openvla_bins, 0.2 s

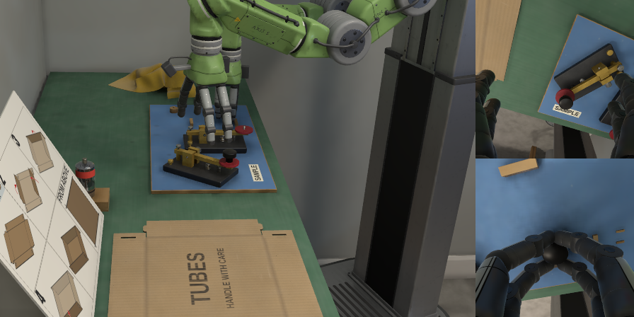R -31 -116 1807, -6 90 43, 8 -43 90, 0, tips 19 -6 145, 18 6 145, -18 10 147, -18 -9 146. L -68 -71 1396, -5 90 43, -45 -41 80, 126, tips 18 74 147, 18 -74 147, -18 -74 147, -18 74 147. Base. Camera 705, 5 -90 -43

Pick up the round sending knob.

128 128 128 128 128 128 0 128 128 128 128 128 128 128 128 128 128 128 128 128 128 128 128 128 128 255 128 128 128 128 128 128 128 128 128 128 128 128 128 128 128
